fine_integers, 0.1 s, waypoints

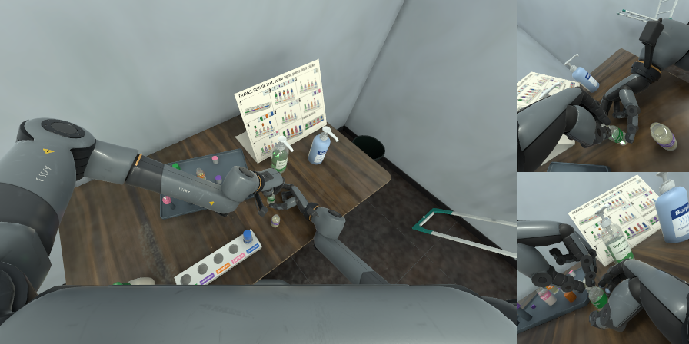R 454 -57 38, 8 91 -40, 100 -9 0, 46, tips 17 15 123, 26 78 125, 6 78 125, -13 40 66. L 449 -49 91, 8 -3 -100, -64 77 -7, 2, tips 16 -38 123, 24 -55 124, 6 -58 125, -14 -43 57. Base. Head 0 57. Camera 120 -1 726, 55 0 -84, 0 -100 0
45370,-5655,3833,-15816,-14526,-10392,4636,1692,1506,12333,2637,7791,12457,560,7792,12452,-1310,4006,6626,44884,-4941,9081,-10488,28924,-860,235,1633,-3769,12319,2423,-5521,12416,560,-5787,12470,-1353,-4259,5663,0,0,0,-16,9941

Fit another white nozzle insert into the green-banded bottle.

45431,-5615,3846,-15858,-14540,-10389,4624,1703,1456,12374,2653,7861,12456,560,7870,12465,-1308,4006,6614,44929,-4895,8810,-10499,28931,-901,0,1744,-4614,12068,2427,-5158,12298,560,-5100,12149,-1351,-4262,5655,2,2,-3,-141,9824
